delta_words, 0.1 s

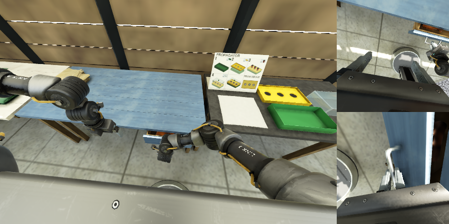R -6 804 298, 6 86 51, 9 -51 85, 12. L -297 519 266, 1 100 9, 99 0 -12, 110. Base. Head 5 52. Camera 1511, 0 79 62, 100 0 0

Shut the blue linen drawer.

R right 3 up 1 away 20 tipaway 3 cw 1 close 12 L away 1 tipaway 0 B500500500
